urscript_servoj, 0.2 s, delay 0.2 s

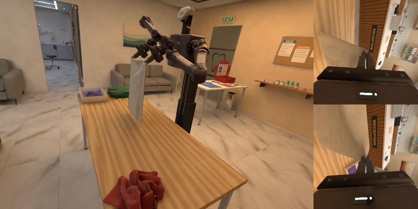R joints 136 34 -117 142 -75 -27 105, 466 -129 1308, 79 0 -62, 62 0 79, 4. L joints 43 45 -62 143 50 -104 111, 467 127 1308, 79 0 -61, 61 0 79, 4. Torso joints 942. Base. Camera 957 1106 1423, -50 -79 -36, -86 49 11
servoj([2.3732, 0.5949, -2.0367, 2.4782, -1.3044, -0.4673, 1.8406]) # right
rq_move(246) # right
servoj([0.7547, 0.7791, -1.0829, 2.5021, 0.8793, -1.8114, 1.9315]) # left
rq_move(246) # left
set_torso([0.942])
set_base([0.000, 0.000, 0.0000])

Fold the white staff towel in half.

servoj([2.3379, 0.5256, -2.1235, 2.4631, -1.2451, -0.5525, 1.8775]) # right
rq_move(255) # right
servoj([1.0170, 0.8483, -1.4736, 2.4743, 1.2239, -1.7624, 1.8545]) # left
rq_move(252) # left
set_base([0.000, 0.000, -0.0002])
